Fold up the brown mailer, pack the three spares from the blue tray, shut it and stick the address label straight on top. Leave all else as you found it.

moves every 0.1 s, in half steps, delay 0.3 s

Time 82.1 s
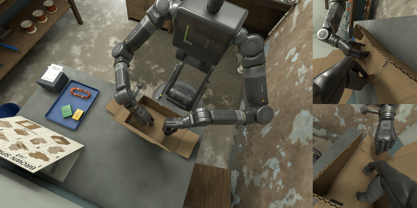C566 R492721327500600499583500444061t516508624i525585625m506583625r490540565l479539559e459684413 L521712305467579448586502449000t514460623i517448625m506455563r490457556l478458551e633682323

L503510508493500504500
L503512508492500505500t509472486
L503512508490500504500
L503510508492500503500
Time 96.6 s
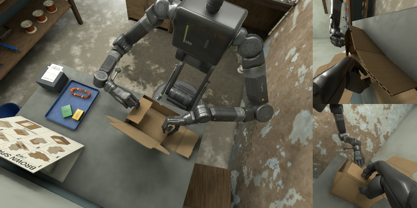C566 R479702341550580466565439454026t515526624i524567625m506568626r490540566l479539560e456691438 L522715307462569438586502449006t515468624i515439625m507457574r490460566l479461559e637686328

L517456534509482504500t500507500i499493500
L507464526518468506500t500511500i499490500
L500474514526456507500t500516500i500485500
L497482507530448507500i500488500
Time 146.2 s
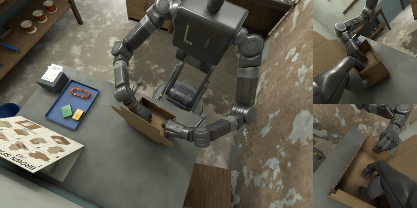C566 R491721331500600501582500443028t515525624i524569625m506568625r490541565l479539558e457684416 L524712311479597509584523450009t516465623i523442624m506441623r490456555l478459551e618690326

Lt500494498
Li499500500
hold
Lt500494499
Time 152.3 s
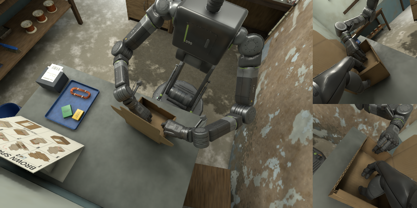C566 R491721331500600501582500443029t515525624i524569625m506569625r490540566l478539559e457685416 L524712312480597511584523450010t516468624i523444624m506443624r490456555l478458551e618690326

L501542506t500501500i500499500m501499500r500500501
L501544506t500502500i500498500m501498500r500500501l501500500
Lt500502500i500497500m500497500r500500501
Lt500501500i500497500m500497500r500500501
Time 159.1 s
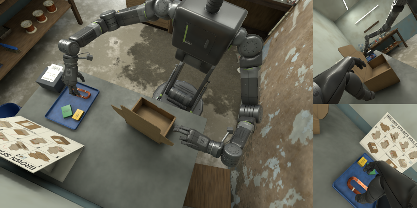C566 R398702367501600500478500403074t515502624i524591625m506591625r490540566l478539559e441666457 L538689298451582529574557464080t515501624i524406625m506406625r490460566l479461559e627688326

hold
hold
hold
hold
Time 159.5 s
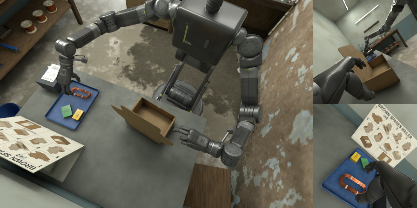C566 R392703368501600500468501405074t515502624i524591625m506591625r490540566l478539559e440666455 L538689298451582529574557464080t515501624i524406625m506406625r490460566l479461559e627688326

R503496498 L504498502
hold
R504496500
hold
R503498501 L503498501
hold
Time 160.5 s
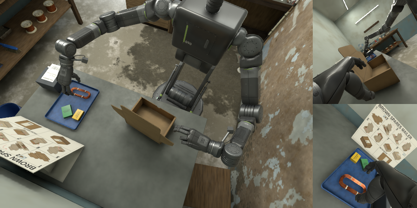C566 R392703368500600500468500405074t515502624i524591625m506591625r490540566l478539559e440666455 L539689299451582529574557464080t515501624i524406625m506406625r490460566l479461559e628688326

R501554502r500500501l500500501
R501544502500498500500
R501526502
R503512501
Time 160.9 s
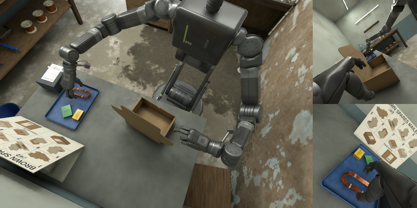C566 R392715367501600500469501405068t515506625i524588625m506589625r490540566l479539559e442670454 L539689298451582529574557464080t515501624i524406625m506406625r490460566l479461559e628688326

hold
Rm500501500
Rt500505500i500494500m500494500
Rt500511500i500489500m500489500
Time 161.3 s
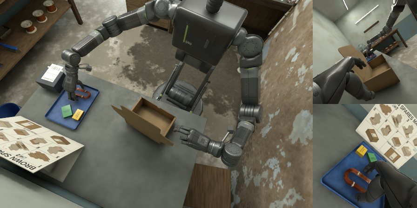C566 R392720368501600500470500405069t515505624i524589625m506589625r490540566l479539560e443672453 L539689299451582529574557464080t515501624i524406625m506406625r490460566l479461559e628688326

Rt500511500i500488500m500488500
Rt500499500i499500500m500497500
R501500502t501503500i499501500r500500499l500500499
Rt501510499i499498500m500500499r500500497l500500497
Rt501519497i500490499m500492499
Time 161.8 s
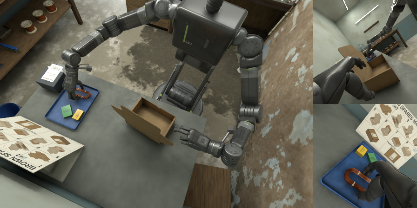C566 R392720367501600500470500405052t515512625i524579625m506580625r490540566l479539560e443672453 L539689298451582529574557464080t515501624i524406625m506406625r490460566l479461559e628688326

Rr500500497l501500497
Rt501516498i500488499m500490499r500500497l501501498
Rr500500497l501501498
Rt501516497r500500497l500500498
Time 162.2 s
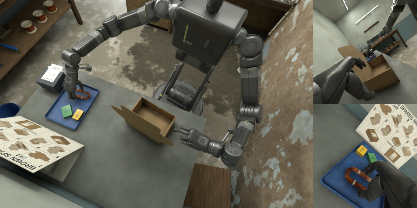C566 R392720368501600500470500405048t515517624i523579625m506579625r490540564l479539557e443672453 L539689299451582529574557464080t515501624i524406625m506406625r490460566l479461559e628688326

Rt501517497r500500497l500500498
hold
R502496503r500501498l500501498
R502478503
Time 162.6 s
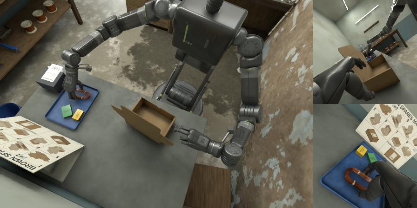C566 R392720367501600500470500405047t515516624i524578626m507578625r490540560l479540554e443672453 L539689298451582529574557464080t515501624i524406625m506406625r490460566l479461559e628688326

R503456501
R502436499r499501498l500501499
R503434501
R501452502
Rr500502499
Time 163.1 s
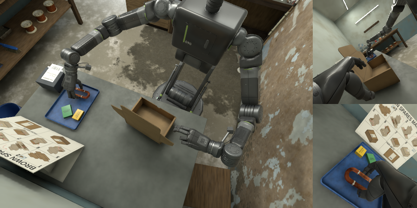C566 R392717368501600500470501405047t515516624i524578626m507578625r490541558l479541552e442671454 L539689298451582529574557464080t515501624i524406625m506406625r490460566l479461559e628688326

R502494499
hold
hold
R528464496498490501500
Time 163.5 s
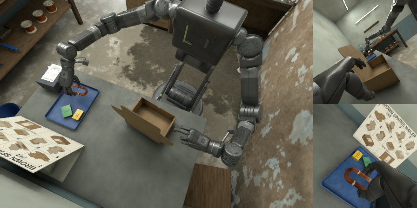C566 R392708368501600500470501405047t515516624i524578626m507578625r490542556l478542551e441668454 L539689299451582529574557464080t515501624i524406625m506406625r490460566l479461559e628688326

R556432491498480501500
R580422488501472502500e492474514
R594436484502466499500
R608458480500460500500
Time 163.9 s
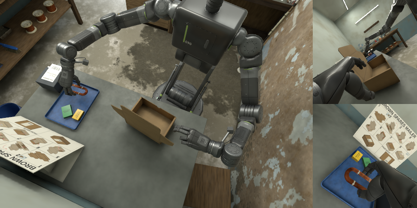C566 R393706367501600500472500404047t515516624i524578626m507578625r490543556l478542551e441668454 L539689298451582529574557464080t515501624i524406625m506406625r490460566l479461559e628688326

R614476479500458500500
R618488481500458500500
R619492480499456498500t502517497i498490498
R619494480501456497500
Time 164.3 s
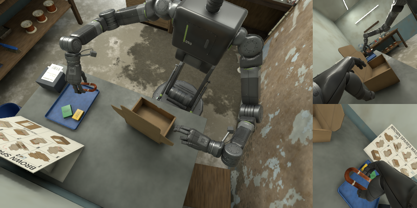C566 R411694364500600500495500400047t515516624i524578626m507578625r490543556l478542551e440664457 L539689299451582529574557464080t515501624i524406625m506406625r490460566l479461559e628688326

R620494477501456497500
R617494472500458500500
R613494465500462500500
R611496455499472498500
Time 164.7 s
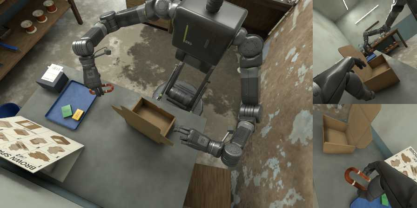C566 R435692359500600500525500403047t516516624i523578625m507578625r490543556l478542551e441667454 L539689299451582529574557464080t515501624i524406625m506406625r490460566l479461559e628688326

R603496446499484498500
R599498439500492500500
R598498434500494500500
R597498433500494500500
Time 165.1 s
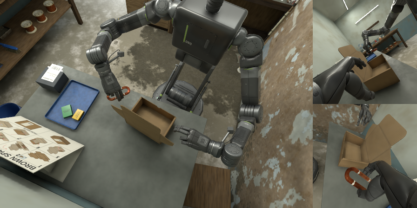C566 R459692352500600500550500413047t516516624i523578625m506577625r490543556l478542551e442671443 L539689298451582529574557464080t515501624i524406625m506406625r490460566l479461559e628688326

R596500431499492498500
R594500432499492498500
R593500433498494501500
R594506435498492501500
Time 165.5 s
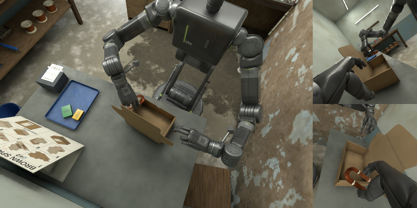C566 R479692338500600501555501416047t516516624i523578625m506577625r490543556l478542551e447675425 L539689298451582529574557464080t515501624i524406625m506406625r490460566l479461559e628688326

R589522438497492499500
R566554454
R541584472500498500500
R518594491
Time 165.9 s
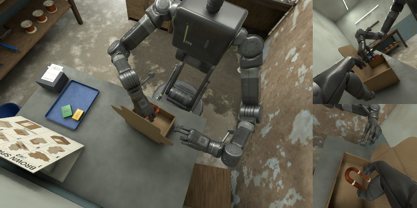C566 R498693324500600501559501419047t516516624i523578625m506577625r490543556l478542551e456676407 L539689298451582529574557464080t515501624i524406625m506406625r490460566l479461559e628688326

R504586500
R498570504
R498552504t500513498i500493499m500494498
R498528504t500504500i500498500m500498500
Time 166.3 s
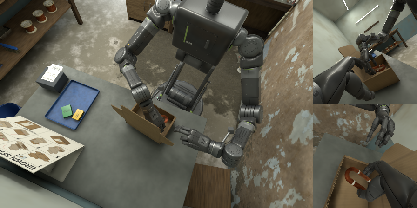C566 R508708316500600501561501421047t516516624i523578625m506577625r490543556l478542551e465682403 L539689298451582529574557464080t515501624i524406625m506406625r490460566l479461559e628688326

R499508503t500499500i500501500m500501500
Rt500499500i500501500m500501500
Rt500499500i500502500m500502500
Rt500498500i500503500m500503500
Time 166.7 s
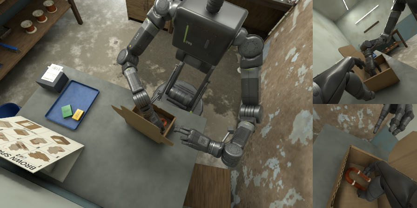C566 R508720317500600501561501421048t516515624i523578625m506578625r490543556l478542551e467687406 L539689298451582529574557464080t515501624i524406625m506406625r490460566l479461559e628688326

Rt500495500i500506500m500506500r500499501l500499501
Rt500491500i500508500m500509500r500499502l500500503
Rt499493500r500498506l500498505
Rr500499504l500499503
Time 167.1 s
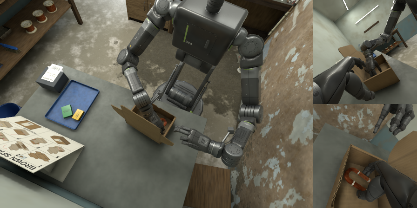C566 R508720317500600501561500421054t516512625i523581625m507581625r490543556l478542551e467687406 L539689298451582529574557464080t515501624i524406625m506406625r490460566l479461559e628688326

Rr500497504l501498504
Rr500498503
Rr500499503l501499503
hold
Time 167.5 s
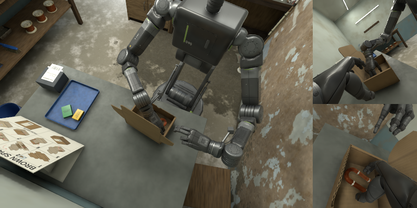C566 R508720317500600501561500421069t515505625i523588625m507589625r490541561l478540556e467687406 L539689298451582529574557464080t515501624i524406625m506406625r490460566l479461559e628688326

Rr500500502
Rr500501502l500500501
hold
R499498503t500501500
R498498504
R496498505
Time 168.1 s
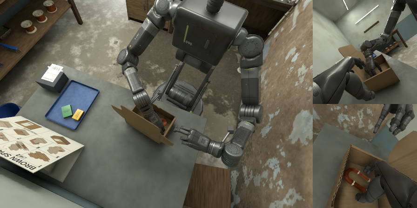C566 R508720317500600501561500421069t515504625i523588625m507589625r490540566l479539560e467687406 L539689298451582529574557464080t515501624i524406625m506406625r490460566l479461559e628688326

R498498504
hold
hold
R499462503e489482493
R499424503e481468484
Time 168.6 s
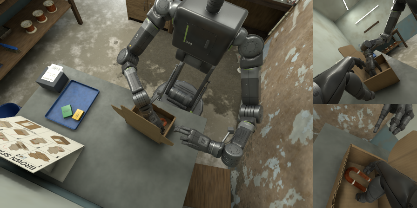C566 R508720317500600501561500421069t515505625i523588625m507589625r490540566l479539560e466687406 L539689298451582529574557464080t515501624i524406625m506406625r490460566l479461559e628688326

R496396505
R489392512500502500500t500499500i500502500m500501500
R461404529500508500500
R435432547500518500500
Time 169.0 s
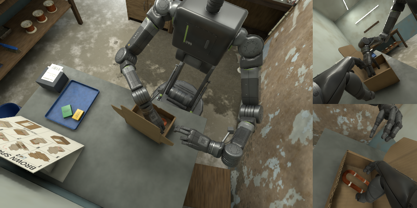C566 R508711317500600500561500421069t515505625i523588625m507589625r490540566l479539560e464683404 L539689298451582529574557464080t515501624i524406625m506406625r490460566l479461559e628688326

R417462563500524500500
R408484569502524499500
R405496571502524499500
R405498571500524500500
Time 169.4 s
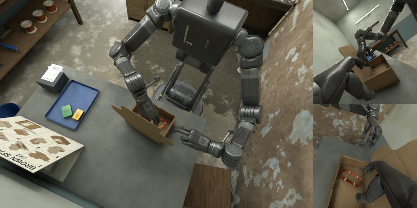C566 R498693323500600500554500416070t515504625i523590625m507590625r490540566l479539560e457676406 L539689298451582529574557464080t515501624i524406625m506406625r490460566l479461559e628688326

R405498571500524500500
R405496571500526500500
R405496571502526499500
R404496569502524499500
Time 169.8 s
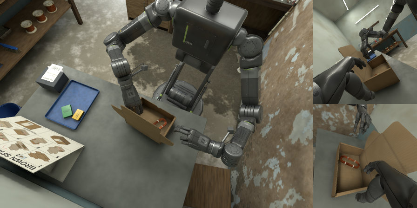C566 R479692338500600500539500408071t515504625i523590625m507590625r490540566l479539560e448676424 L539689298451582529574557464080t515501624i524406625m506406625r490460566l479461559e628688326

R401498564500524500500
R401500557501528502500
R402504535501536502500
R403506511500544500500
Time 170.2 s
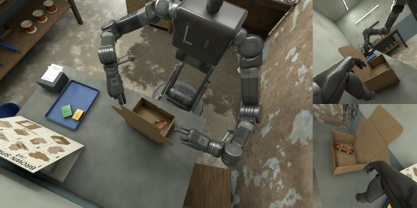C566 R459692352501600500521500402071t515504625i523590625m507590625r490540566l479539560e443672444 L539689298451582529574557464080t515501624i524406625m506406625r490460566l479461559e628688326

R404510489500550500500
R403512476501556502500
R403514466501556502500
R404514463501556502500
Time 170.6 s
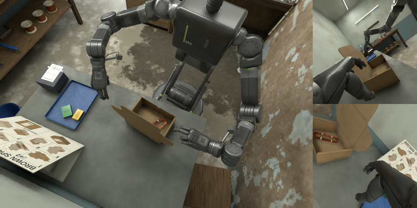C566 R438693358501600500494500400071t515504625i523590625m507590625r490540566l479539560e441668456 L539689299451582529574557464080t515501624i524406625m506406625r490460566l479461559e628688326

R405514465501556502500
R405512465499556503500
R404512463499556503500
R404514463499556503500
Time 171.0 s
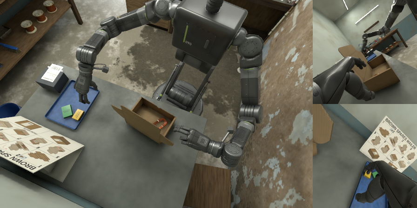C566 R418697351501600501456501410071t515504625i523590625m507590625r490540566l479539560e441670448 L539689298451582529574557464080t515501624i524406625m506406625r490460566l479461559e628688326

R404514463499556503500
R406512462499554503500
R415510466499550503500
R428506472501542502500
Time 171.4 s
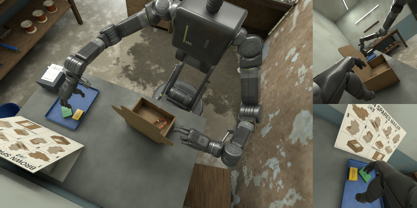C566 R397700344501600500425501434071t515504625i523590625m507590625r490540566l479539560e443670434 L539689298451582529574557464080t515501624i524406625m506406625r490460566l479461559e628688326

R459502483502524503500
R489496493500510504500
hold
R501496502
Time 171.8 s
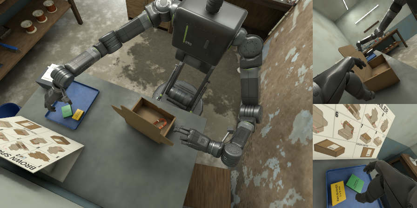C566 R381703338502600500408502462071t515504625i523590625m507590625r490540566l479539560e446664414 L539689298451582529574557464080t515501624i524406625m506406625r490460566l479461559e628688326

hold
hold
R503524501500498500500t500501500m500499500
R502552503t500506500i500497500m500497500r500500499l500500499
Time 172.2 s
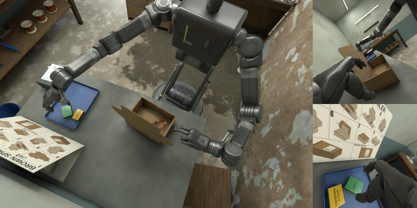C566 R380703338500600500407500464071t515504625i523590625m507590625r490540566l479539560e447662412 L539689299451582529574557464080t515501624i524406625m506406625r490460566l479461559e628688326

R501566506500498500500t500501500i500498500m500498500r499500500l501500500
R500558507498498501500t500503500i500498500m500498500r499500500
R501548506t500499500m499500500r500500501
R500536504500498500500
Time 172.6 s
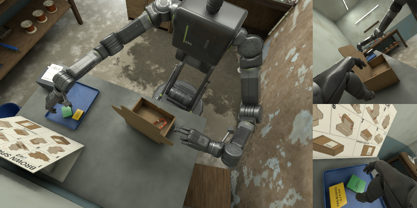C566 R380710338500600500407501463066t515507625i523589625m507588625r490540566l478539559e448664412 L539689298451582529574557464080t515501624i524406625m506406625r490460566l479461559e628688326

R501518502
R501504502
Rm501500500
Rt500502500i500497500m501497500
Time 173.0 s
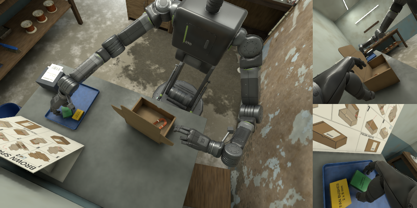C566 R380720338501600500408501462066t515507625i523588625m506587625r490540566l479539560e449668412 L539689298451582529574557464080t515501624i524406625m506406625r490460566l479461559e628688326

Rt500507500i500492500m500492500
Rt500511500i500488500m500488500
Rt500511500i500488500m500489500
Rt500508500i500495500m500495500
Rt500501500i500499500m500499500
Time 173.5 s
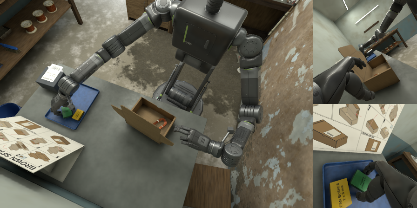C566 R380720339500600500408501462060t515509625i523584625m506584625r490540566l479539560e450668411 L539689298451582529574557464080t515501624i524406625m506406625r490460566l479461559e628688326

Rt501508498i500497499m500497498r500500498l500501498
Rt501515497i500493499m500493498r500500497l500500497
Rt501517497i499492499m500492498r500500497
Rt501518497i499490499m500490498r500500497l501500497
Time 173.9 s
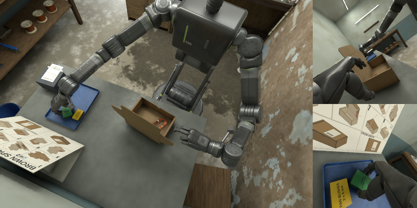C566 R380720339500600500408501462047t515514625i524577626m506577626r490540566l479539560e450668411 L539689298451582529574557464080t515501624i524406625m506406625r490460566l479461559e628688326

Rr500500497
Rr500500497l501501498
Rr500500497l500500498
hold
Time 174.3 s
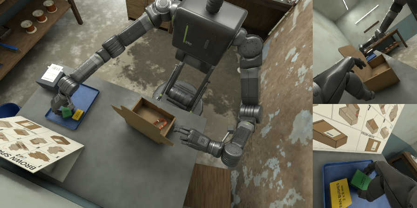C566 R380720339500600500408501462045t515516624i524576626m507576625r490540562l479539556e450668411 L539689298451582529574557464080t515501624i524406625m506406625r490460566l479461559e628688326

Rm499491498r500501497l500500498
hold
R503496501
Rr500501499l500501499
hold
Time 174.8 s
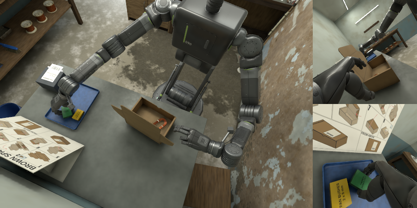C566 R380720339500600500408500462045t515516624i524576626m506576625r490540558l479540553e450668411 L539689298451582529574557464080t515501624i524406625m506406625r490460566l479461559e628688326

R503498501
Rr499501499l500501499
hold
R501486502
R501464502
R501444502e487480510
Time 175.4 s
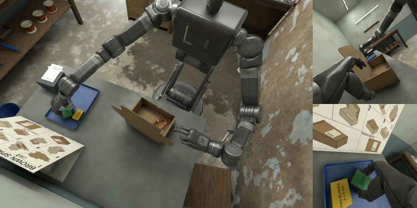C566 R380720338500600500408500462045t515516624i524576626m506576625r490542557l478541552e450668411 L539689298451582529574557464080t515501624i524406625m506406625r490460566l479461559e628688326

R504434502
R502446503
R501470502
R503492501500500500500
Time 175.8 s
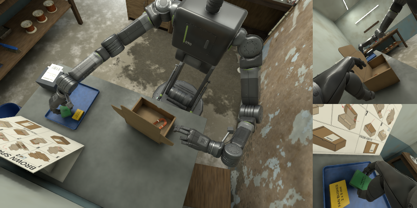C566 R380714338500600500408500462045t515516624i524576626m506576625r490542556l478541551e448667412 L539689298451582529574557464080t515501624i524406625m506406625r490460566l479461559e628688326

hold
hold
R529468508500482500500
R557442516500464500500
